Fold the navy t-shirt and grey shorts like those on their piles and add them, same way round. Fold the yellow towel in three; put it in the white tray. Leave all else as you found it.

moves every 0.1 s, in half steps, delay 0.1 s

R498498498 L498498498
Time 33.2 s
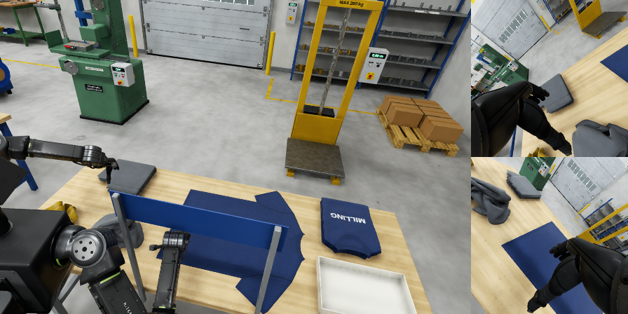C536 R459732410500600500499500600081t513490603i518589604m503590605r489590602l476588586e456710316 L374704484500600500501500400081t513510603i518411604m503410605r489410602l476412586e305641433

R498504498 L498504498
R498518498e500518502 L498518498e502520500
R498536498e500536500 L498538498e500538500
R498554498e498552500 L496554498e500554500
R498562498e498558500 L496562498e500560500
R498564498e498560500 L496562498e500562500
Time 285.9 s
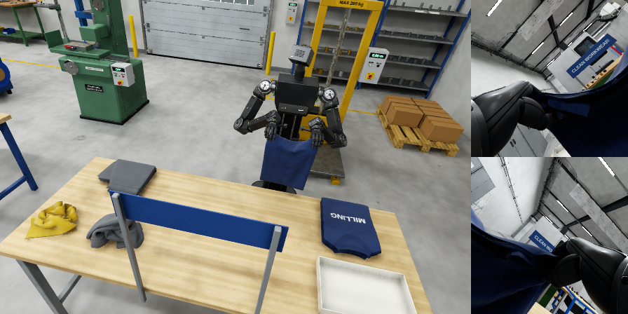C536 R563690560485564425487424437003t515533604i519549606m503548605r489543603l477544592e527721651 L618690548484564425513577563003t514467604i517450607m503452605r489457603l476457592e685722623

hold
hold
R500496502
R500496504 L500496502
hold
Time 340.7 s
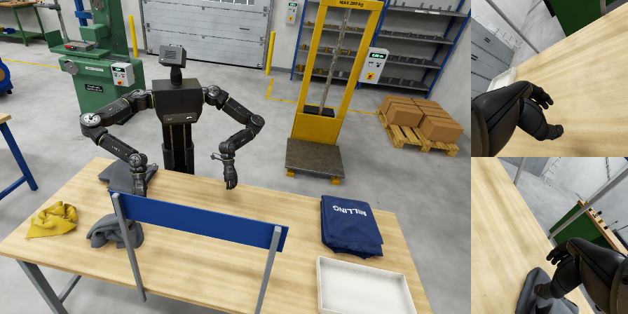C536 R403737474499600504519504402048t513509604i518569605m503570605r489570602l476572592e336668533 L505741520495599513469486594040t513487604i518435605m503434605r489434602l477433592e542691600

R391496438492510499500t500499500i500502500m500501500r500501500l500501500
R391498438494510499500e470494521
R391500436498510500500i500501500
R393500436500510500500
R393502436500510500500
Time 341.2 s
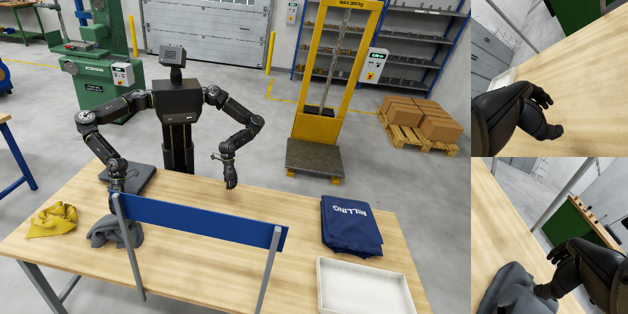C536 R382737461500600501513501401050t513508604i518571605m503570605r489571602l476573592e330667537 L505741520495599513469486594040t513487604i518435605m503434605r489434602l477433592e542691600

R393504436500510500500
R393506438500508502500
R399506441500508502500
R408506446500508502500
R426504455e523508486
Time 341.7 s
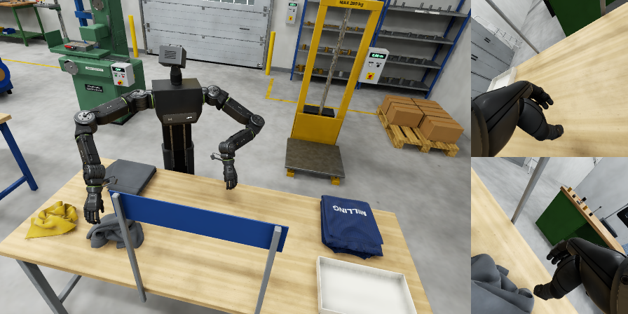C536 R362738449500600502507502400050t513508604i518571605m503570605r489571602l476573592e331669536 L505741520496599513469486594040t513487604i518435605m503434605r489434602l477433592e542691600

R443504467498506500500
R464502481
hold
hold
hold
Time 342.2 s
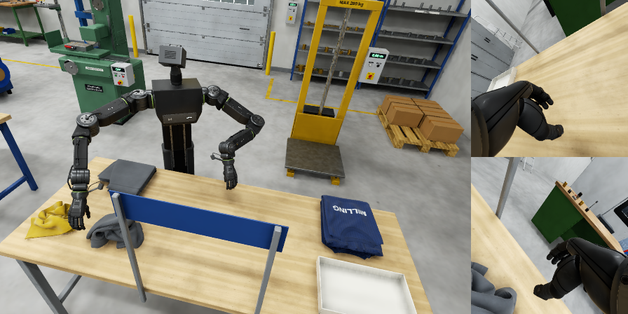C536 R352739443501600502504502400050t513508604i518571605m503570605r489571602l476573592e333670535 L505741520496599513469486594040t513487604i518435605m503434605r489434602l477433592e542691600

hold
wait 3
R504496504
hold
R504496504
hold
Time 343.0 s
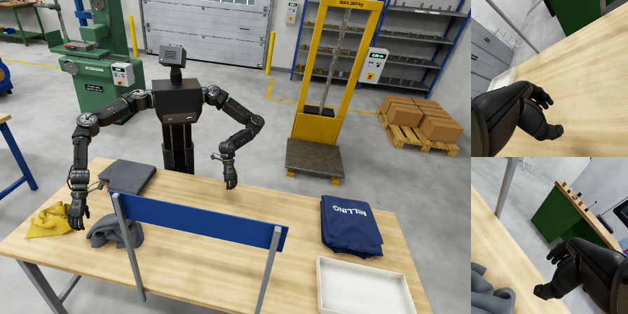C536 R352739443500600502504502400050t513508604i518571605m503570605r489571602l476573592e333670535 L505741520496599513469486594040t513487604i518435605m503434605r489434602l477433592e542691600

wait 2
R502506504e506510497 L500508502e498510498
R502522504e506526497 L500524502e498526498
R502542504e507542495 L502544502e498542498
R502558502e508556495 L502558502e498556498
R502564502e508564495 L502566502e498562498
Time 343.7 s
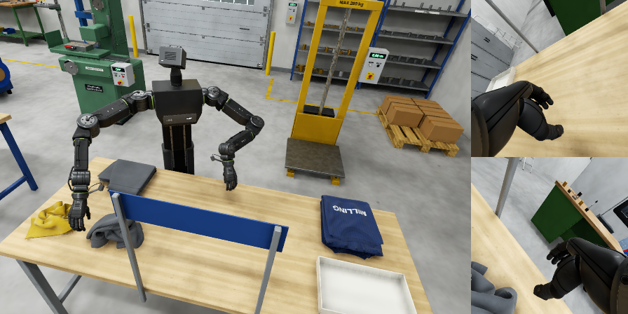C536 R353743443500600502504502400050t513508604i518571605m503570605r489571602l476573592e333675535 L505746520495599513469486594040t513487604i518435605m503434605r489434602l477433592e542696600

R502562502e506564497 L500564504e498562498
R502550504e502558498 L500552504e500558498
R500530504e502542498 L500532504e500544498
Le500524498
hold
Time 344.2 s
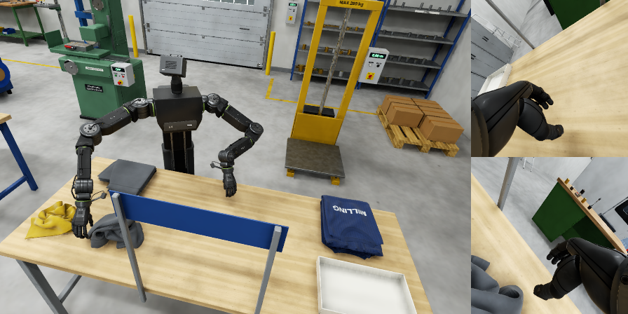C536 R353754443500600502504502400050t513508604i518571605m503570605r489571602l476573592e333685535 L505756520495599513469486594040t513487604i518435605m503434605r489434602l477433592e542706600

hold
hold
R514500497502498502500t500501500i500499500m500499500r500496500l501496500
R529502490t500506500i500497500
R550506480502494500500t500502500i500498500m500498500r500498500l500498500
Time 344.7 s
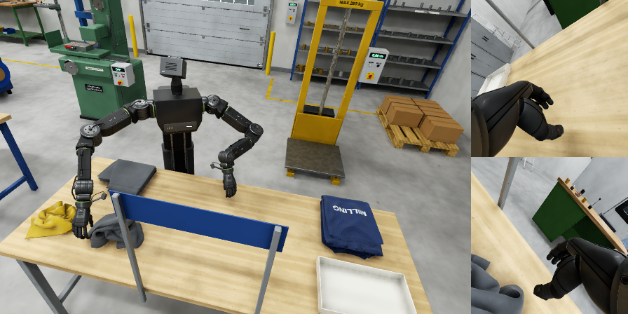C536 R354754443500600502505502400047t513510605i518569605m503570605r489568602l477569592e334685534 L505756520496599513469486594040t513487604i518435605m503434605r489434602l477433592e542706600

R567510474502492500500t500504500i500498500r500499500l500499500
R579518473504488500500t500510499i500494500m500496500
R583524473504488502500t500501500i500499500m500499500
R580532477504488502500i501500500m500499500
R572536482504488502500t500495500i500501500
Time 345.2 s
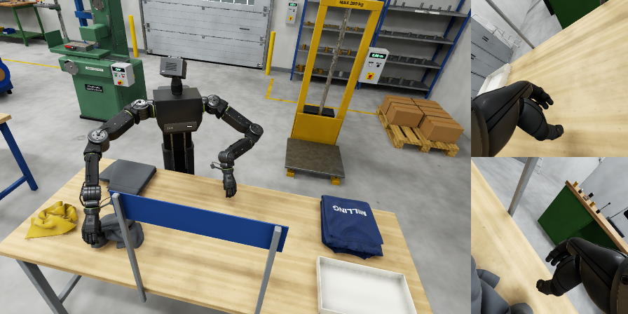C536 R368758437499600505511505401039t513515604i518566605m503567605r489567602l477568592e347689527 L505756520496599513469486594040t513487604i518435605m503434605r489434602l477433592e542706600

R551528488502490500500e570542484
Re541542496
Re520542504
Re509542507
R499500506e509540507
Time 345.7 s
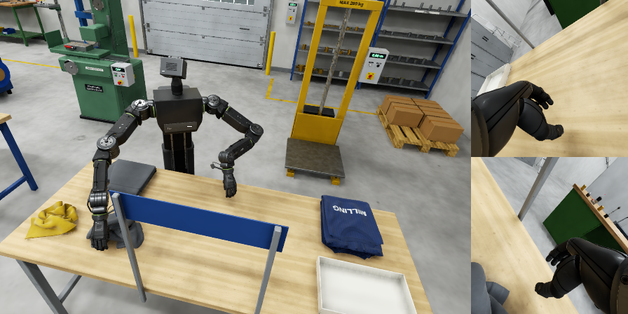C536 R374762435499600506516506401042t513512604i518566605m503567605r489567602l477568592e355697526 L505756520495599513469486594040t513487604i518435605m503434605r489434602l477433592e542706600

Re511542509
Re515540507
Re519540508
Re526540506
Re530536505
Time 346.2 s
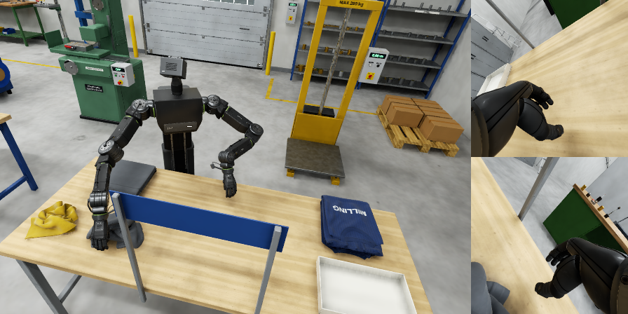C536 R374762435499600506516506401042t513512604i518566605m503567605r489567602l477568592e357705528 L505756520495599513469486594040t513487604i518435605m503434605r489434602l477433592e542706600

Re534534505
Re538530503
R500498504e542526502
Re546522500
Re548520500
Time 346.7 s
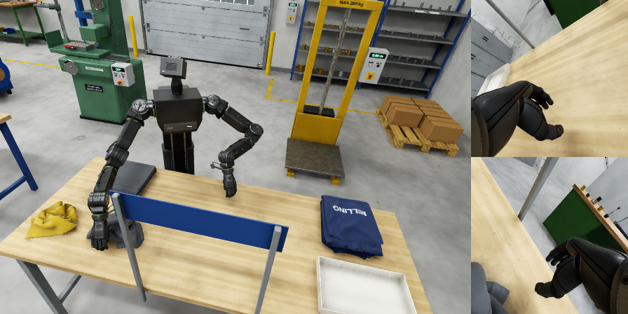C536 R374762435499600506516506401042t513512604i518566605m503567605r489567602l477568592e363711529 L505756520495599513469486594040t513487604i518435605m503434605r489434602l477433592e542706600

Re550514498
Re551510496
Rt500501500m500499500r500499500e551504494
R512512505502498502500
R526526504502496502500
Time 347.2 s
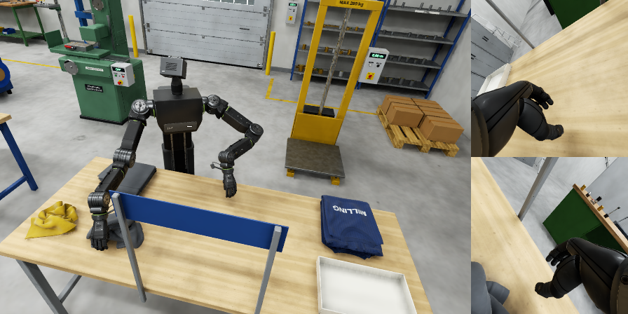C536 R374762435499600506516506401041t513512604i518566605m503566605r489566602l477568592e372714530 L505756520495599513469486594040t513487604i518435605m503434605r489434602l477433592e542706600

R536548505
R539566507
R533576511500498500500
R527578516e510442475
R516570523e508490499
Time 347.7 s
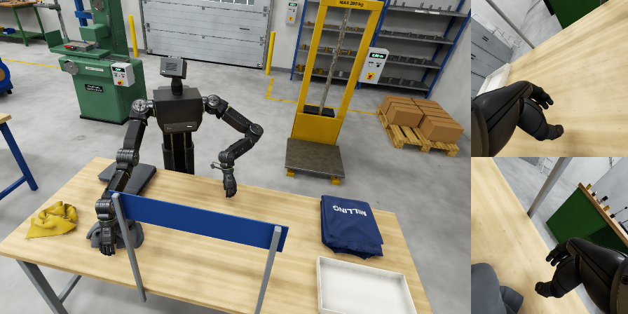C536 R381775436498600507518508402041t513513604i518566605m503566605r489566602l477568592e375709527 L505756520495599513469486594040t513487604i518435605m503434605r489434602l477433592e542706600

R505558537e507558531
R498542548e505606559
R491526551e502606564
R492512543e499576552
R495504530e499542530
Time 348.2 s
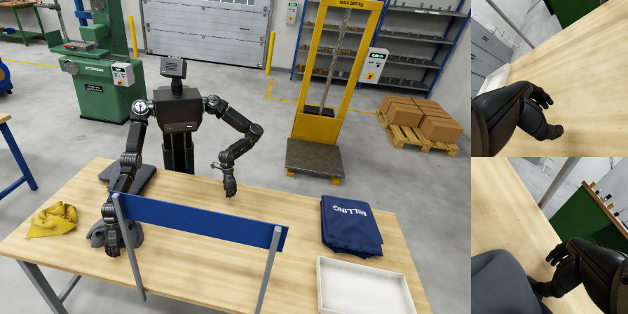C536 R381783443498600507518507402041t513513604i518566605m503566605r489566602l477568592e376723535 L505756520495599513469486594040t513487604i518435605m503434605r489434602l477433592e542706600

R497500516
hold
hold
hold
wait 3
R498498504
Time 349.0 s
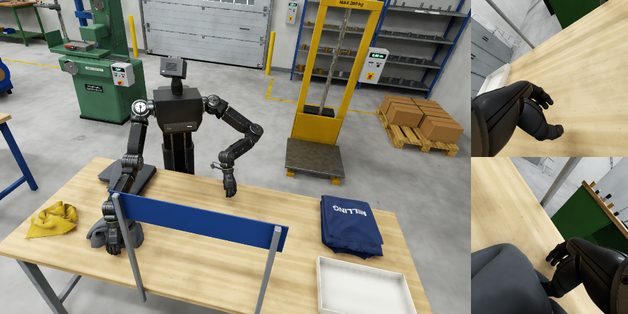C536 R380784444498600507518507402041t513513604i518566605m503566605r489566602l477568592e376726537 L505756520495599513469486594040t513487604i518435605m503434605r489434602l477433592e542706600

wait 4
R500500502
R500502502
R500504502
R498504504
R498506504
R498506504
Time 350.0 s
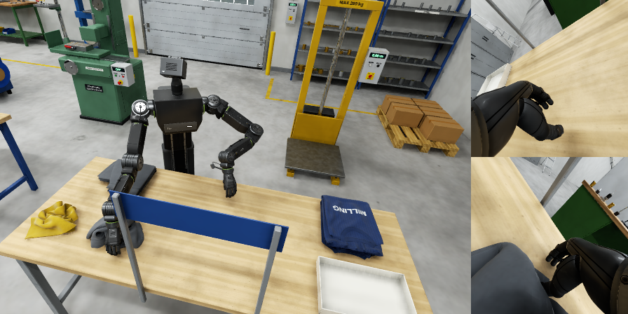C536 R380785444498600507518507402041t513513604i518566605m503566605r489566602l477568592e376726537 L505756520495599513469486594040t513487604i518435605m503434605r489434602l477433592e542706600

R500506504
R500506504
R500506504
R500506504t500502500i500498500m500498500r500498500l500498500
R500506504t500503500m500499500r500495500l500494500
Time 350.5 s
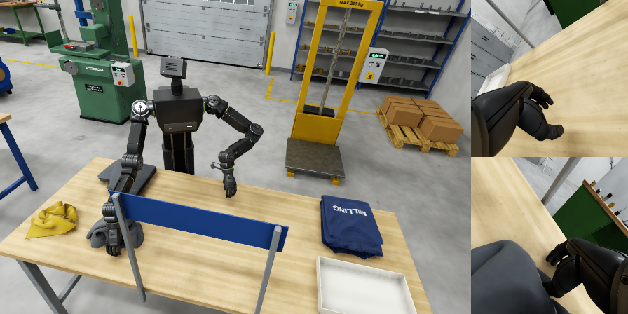C536 R380786444498600507518507402040t513513604i518566605m503566605r489566602l477568592e376725537 L505756520495599513469486594040t513487604i518435605m503434605r489434602l477433592e542706600

Rt500510499i500495500m500498500r500495500l500494500
R500504504t501518497i500490499m500496499r500496500
Rt501519496i500488498m500494499r500497500l500497500
Rt501515496i500488498m500494499r500496500l500496500
Rt499491502i500501501m500500501r500499500l500499500
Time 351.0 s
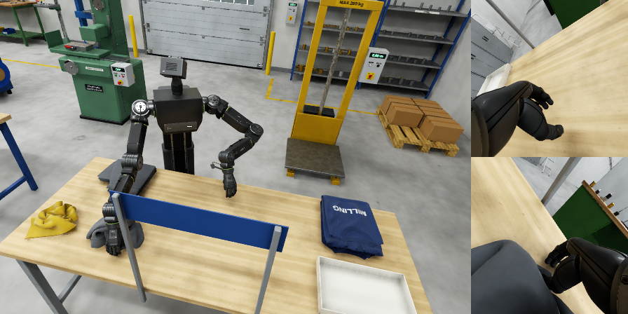C536 R380786444499600507518507402014t514531601i518556604m503560604r489560602l477561592e376725537 L505757520495599513469486594040t513487604i518435605m503434605r489434602l477433592e542706600

R499502506i500504502m500499502
Rt499490503i500502501m500500501r500498500l500498500
Rt500498501i500501500m500501500r500496500l500496500
R500506504t501510498i500496499m500498499r500495500l500495500
Rt502518495i500492498m500496499
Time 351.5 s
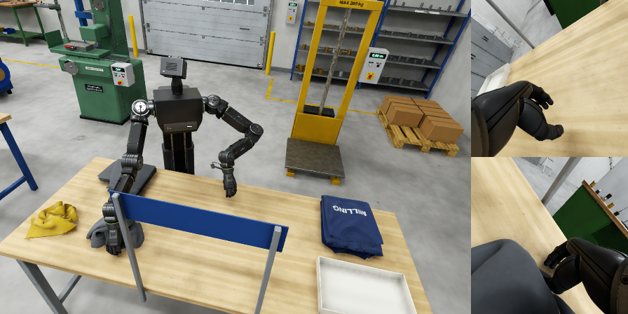C536 R380786444498600507518507402021t512523604i518555605m503559605r489556602l477557592e376725537 L505756520495599513469486594040t513487604i518435605m503434605r489434602l477433592e542706600

Rt502520493i500490497m500495499r500498500l500498500
Rt501513495i500493498m500496499r500498500l500498500
Ri500494499m500496500r500497500l500497500
Rt501508497
Rt501509497i499493498m500497500r500498500l500498500
Rt501510496i499492497m500497499r500497500l500498500
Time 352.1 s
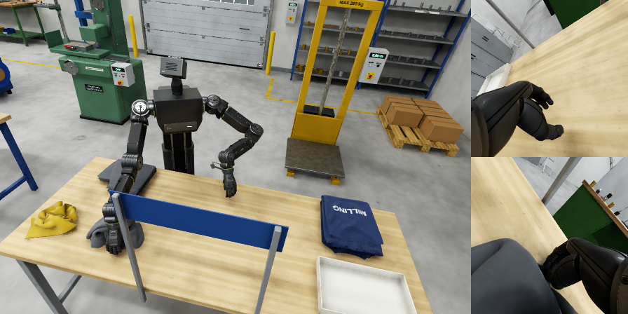C536 R380787444499600507518507402001t514537601i518549604m503552604r489550602l477552592e376725537 L505756520495599513469486594040t513487604i518435605m503434605r489434602l477433592e542706600

R498504504i499491497m500496499l500498500
R498504504t501511495l500498500
hold
Rr500499500
Ri500490497l500499500
hold
Rt501512495m501497499r500499500
hold
Ri499490497l500499500
Rm500497499
Rt501513494i499489496r500499500
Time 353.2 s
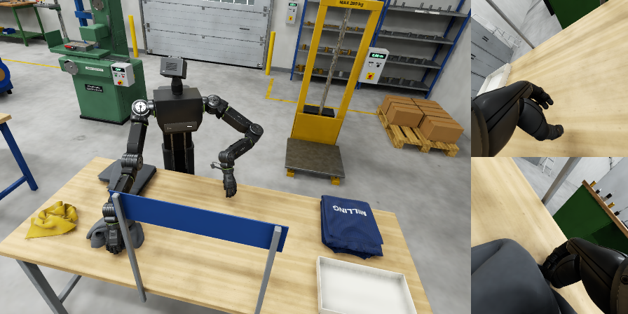C536 R380786444499600507518507402000t514537602i518549605m504549604r489546602l476548592e376725536 L505756520495599513469486594040t513487604i518435605m503434605r489434602l477433592e542706600

Rm500497499
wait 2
R500496504500500500500m500497499
R502486502498500500500
R506470499494500499500l500499500
R512454497490500499500
R516440497488500499500m500497499
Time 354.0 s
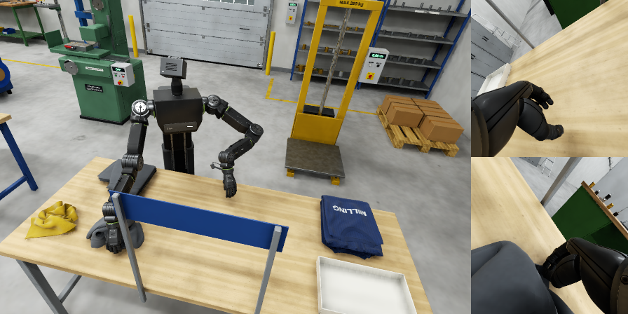C536 R381783444499600505518505402000t514537602i517549605m504549604r489546602l476547592e376727538 L505756520495599513469486594040t513487604i518435605m503434605r489434602l477433592e542706600

R520432502486500497500
R522428502486500497500t501514494e496520518
R522428504486500497500i499488496r500499500e492518517
R524426506488500497500e487514513
R525426508488500497500m500496499l501499500e485510511
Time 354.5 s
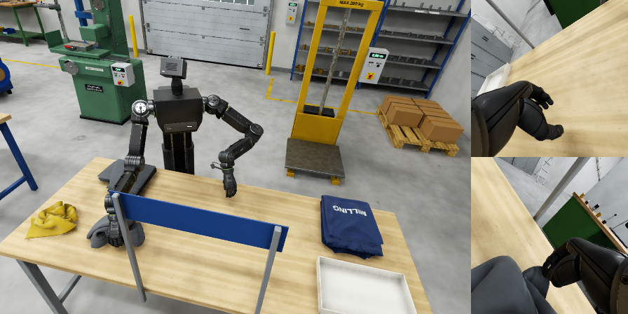C536 R385770443500600496518496402000t513538602i517549605m504549604r489545602l476547592e376732542 L505756520495599513469486594040t513487604i518435605m503434605r489434602l477433592e542706600

R527426508488500497500t502514493i500487495r500499500
R529428509486500497500
R529428509486500497500t502515493l500499500
R531430509486500497500
R529430509488500497500e500500500
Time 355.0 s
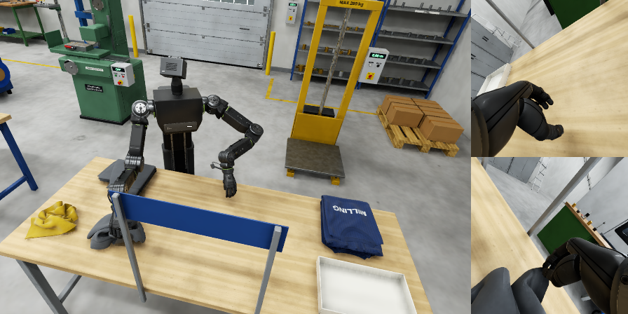C536 R391756444502599487517487402000t514538602i518549606m503548604r489544602l477545592e376734544 L505756520495599513469486594040t513487604i518435605m503434605r489434602l477433592e542706600

R531430509488500497500i499486495e490498497
R529430511486500497500
R531432511484500497500r500499500
R533434515482500496500m500496498
R535434515480500496500
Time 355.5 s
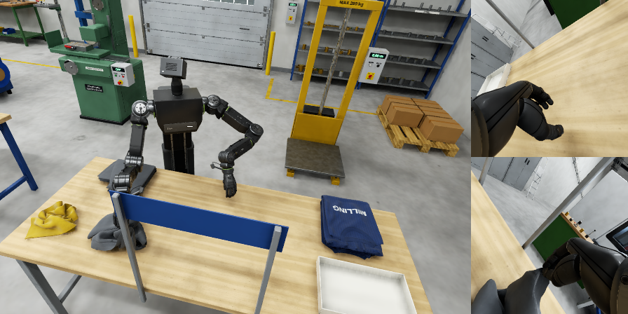C536 R397743445503597477517477404000t513538602i517549606m503547604r489543602l477545592e375734545 L505756520495599513469486594040t513487604i518435605m503434605r489434602l477433592e542706600

R534434519478500496500e501506508
R536434519478502496500e491504507
R534436523478502496500
R536438525478502494500
R538438527478500494500
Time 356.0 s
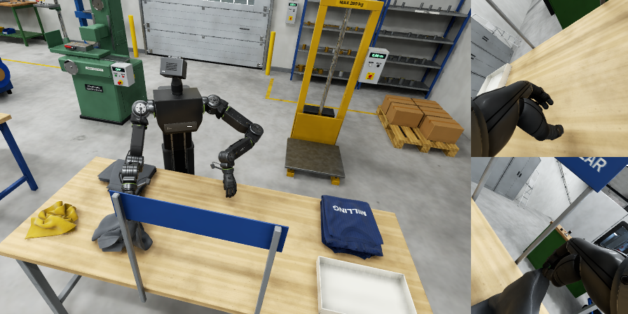C536 R404731449505593464515463408000t513538602i517549606m503547604r489543602l477545592e375736547 L505756520495599513469486594040t513487604i518435605m503434605r489434602l477433592e542706600

R540438528478502496500e503506506
R540438530478502496500e496502502
R539440532478502496500e496502502
R537444531480500496500
R534450529480500496500
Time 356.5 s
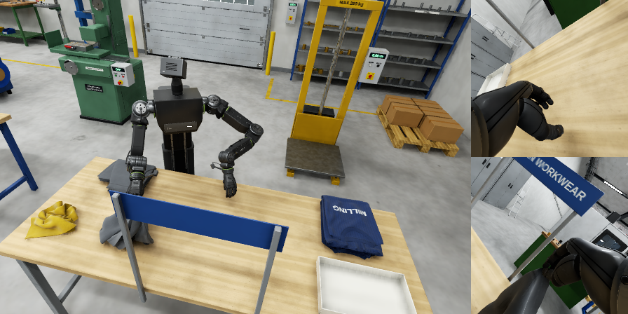C536 R412719453507587450513450414000t513538602i517549606m503547604r489543602l477545592e376737548 L505756520495599513469486594040t513487604i518435605m503434605r489434602l477433592e542706600

R530458525484500497500
R522468520488500497500e504500500
R515478513492500497500e498496498
Re494496495
hold
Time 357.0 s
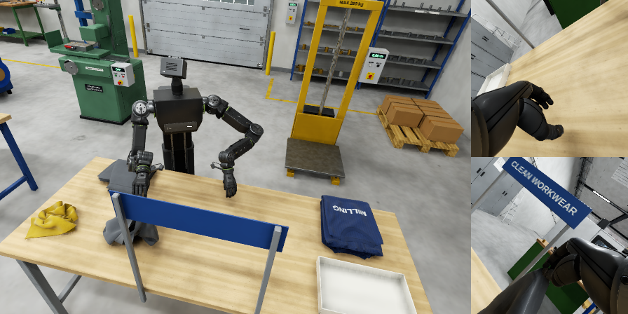C536 R416713456508582444512443419000t513538602i517549606m503547604r489543602l477545592e376737548 L505756520495599513469486594040t513487604i518435605m503434605r489434602l477433592e542706600

hold
hold
hold
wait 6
R500492502e502492498 L500492502e498494498
R500480502e502480498 L500480502e498482498
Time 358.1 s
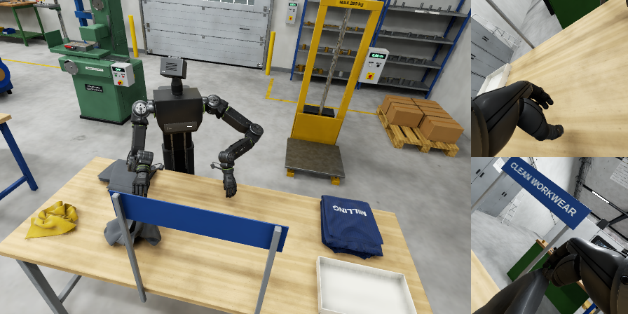C536 R416713456508582444512443419000t513538602i517549606m503547604r489543602l477545592e376737548 L505756520495599513469486594040t513487604i518435605m503434605r489434602l477433592e542706600

R500462502e502464498 L500464502e498464498
R498446504e502450496 L498446502e500450498
R498430504e503440492 L498432502e500442496
R498430504e503438492 L498432502e500440496
R498434502e503438494 L500436502e500442498
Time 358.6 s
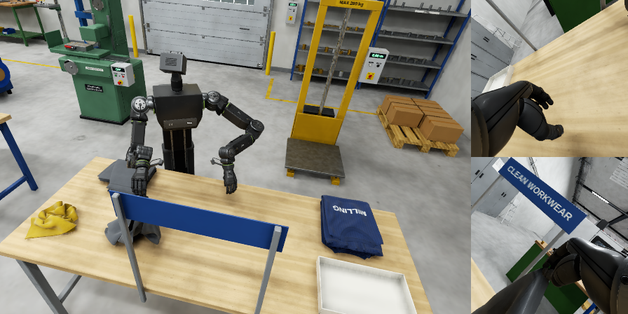C536 R416703456508582444512443419000t513538602i517549606m503547604r489543602l477545592e376728548 L505747520495599513469486594040t513487604i518435605m503434605r489434602l477433592e542697600

R500440502e502440498 L500440502e498444498
R500440502e502440498 L500440504e498442498
R500440504e502440498 L498442504e498442498
R498440504e500440498 L498442504e498442498
R498440504e500440498 L498440502e498442498
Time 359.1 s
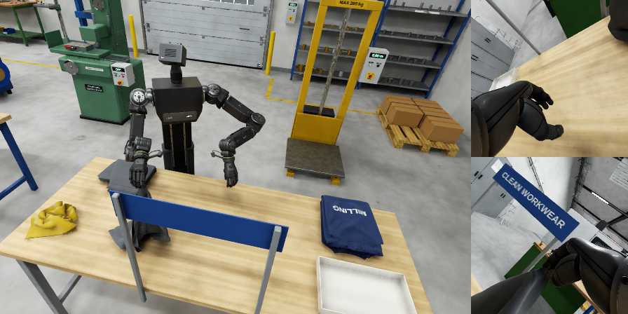C536 R417691456508582444512443419000t513538602i517549606m503547604r489543602l477545592e376717548 L505735520495599513469486594040t513487604i518435605m503434605r489434602l477433592e542686600

R498440502e502440498 L498440502e498444498
R498444502e502442500 L498446502e498444498
R498454502e500448504 L498456502e496450498
Re500464504
hold
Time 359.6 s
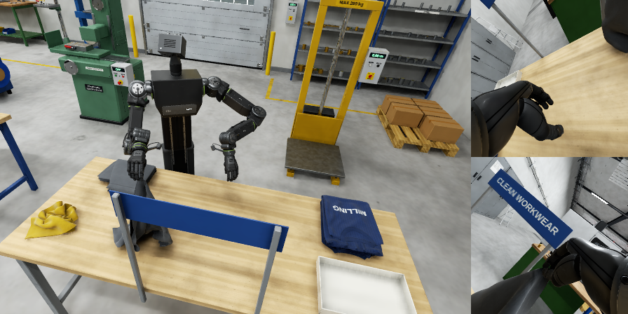C536 R416682456508582444512443419000t513538602i517549606m503547604r489543602l477545592e376706548 L505726520495599513469486594040t513487604i518435605m503434605r489434602l477433592e542676600

R500494504 L500494502
hold
hold
hold
R501486508498500500500 L499496508498500500500t500504500i500496500m500496500r500495500l500496500
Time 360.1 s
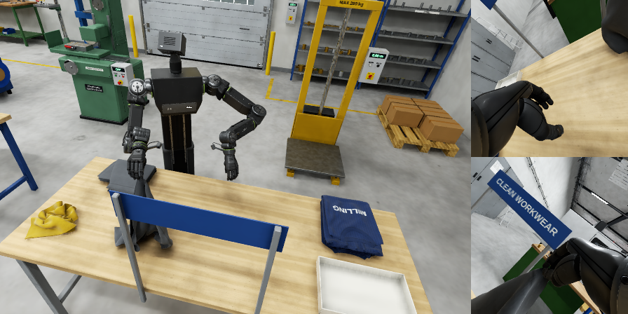C536 R417682456508582444512443419000t513538602i517549606m503547604r489543602l477545592e376706548 L505725520495599513469486594040t513487604i518435605m503434605r489434602l477433592e542675600

R505476514494498499500 L501496512496502500500t500510500i500490500m500490500r500490500l500493500
R510462523490498497500 L502494518494504499500l501493500
R515450531488496497500 L502492522492504497500
R519438538486496497500 L506492529492504497500l500497499
R521428540484496497500 L505492531490506497500
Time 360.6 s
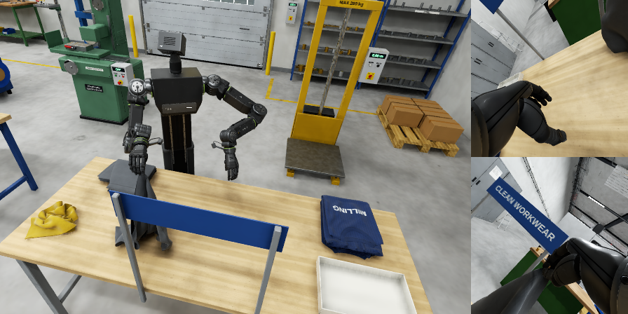C536 R419675460510579439513438422000t513538602i517549606m503547604r489543602l477545592e377706548 L506725522497599510471490595059t513496604i518425605m503425605r489425602l478425592e544674603

R522424542482494496500e505490488 L507492533490506497500
R522422544482494494500e499486484 L507490533490506497500
R522422544480494494500e492482479 L507490533490506497500
R522422544480494494500e494480477 L505490533490506497500
R522422544480494494500 L505490533488506497500
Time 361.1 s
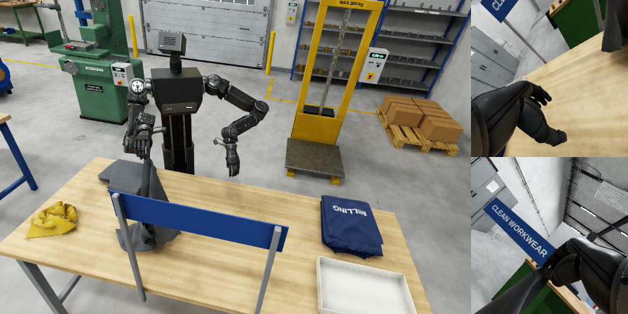C536 R424660468514571431513429431000t513538602i517549606m503547604r489543602l477545592e377703546 L508723528499600503475497597059t513497604i518425605m503425605r489424602l477422591e547673611

R522422544482494494500 L505490535488506497500
R524422546482494496500 L507492535488506499500
R524422546482494496500 L507492535490506499500
R524422546480494496500 L507490533490508497500
R522422544480494494500e512472475 L505490535490508497500
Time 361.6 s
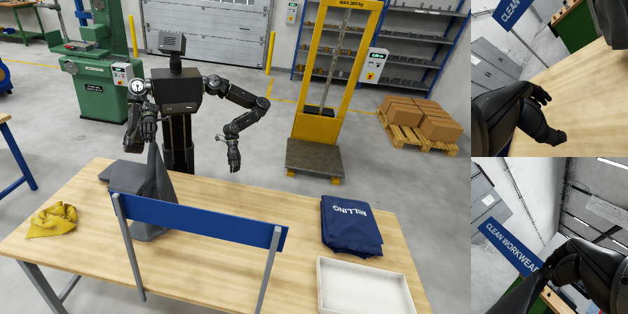C536 R429645476519561423514421440000t513538602i517549606m503547604r489543602l477545592e381700542 L509722534500600495479505598059t513497604i518425605m503425605r489424602l477422591e550670619

R522422544480494494500e501466470 L505490533490506497500
R520422544482494494500e499460466 L503492534490506497500
R520424544482494494500e509462469 L505492533488506497500
R520424544482492494500 L505490533488506497500
R520428542482494496500 L505492533490506497500
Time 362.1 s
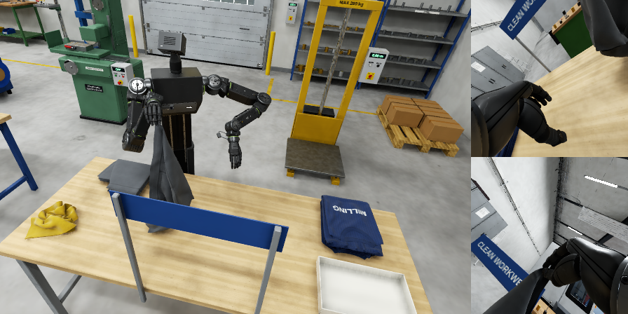C536 R434630483524551417513414451000t513538602i517549606m503547604r489543602l477545592e382693536 L511720540502599488483512598059t513497604i518425605m503425605r489424602l477422591e551666628

R521434538484494497500 L506492529492506499500
R515444531486496497500 L504494524492506499500
R510456525488496497500 L502494518
R505472516
L497496508
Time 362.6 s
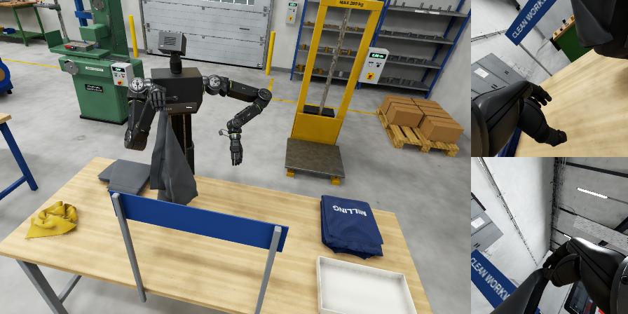C536 R438620489527543414513410459000t513538602i517549606m503547604r489543602l477545592e387688533 L512719544502599483486517598059t513497604i518425605m503425605r489424602l477422591e552663634

hold
hold
hold
hold
hold
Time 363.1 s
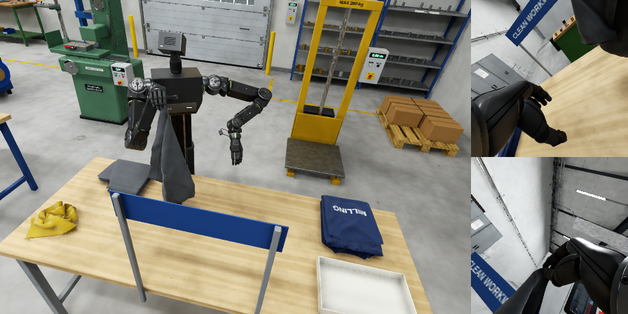C536 R438619489528542414513409460000t513538602i517549606m503547604r489543602l477545592e387688533 L512719544502599483486517598059t513497604i518425605m503425605r489424602l477422591e552663634

R494498503
hold
hold
R496498502
hold
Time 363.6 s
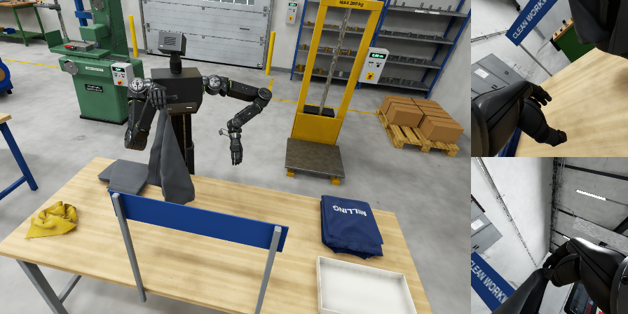C536 R438619489528542414513409460000t513538602i517549606m503547604r489543602l477545592e387688533 L512719544502599483486517598059t513497604i518425605m503425605r489424602l477422591e552663634

hold
hold
B499504498
B499510494
B498517490
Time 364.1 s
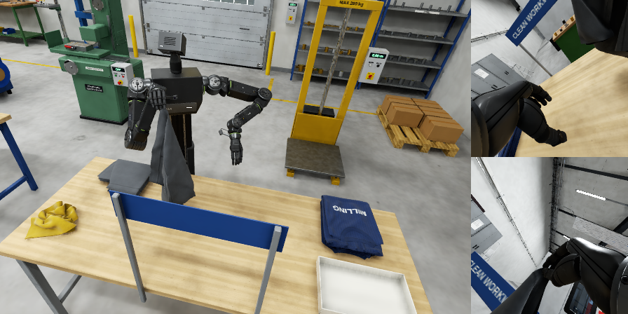C536 R437619489527542413513409460000t513538602i517549606m503547604r489543602l477545592e388688534 L512719544502599483487517598059t513497604i518425605m503425605r489424602l477422591e554663634

B497524487
B496530483
B495537479
B495542476
B494548474
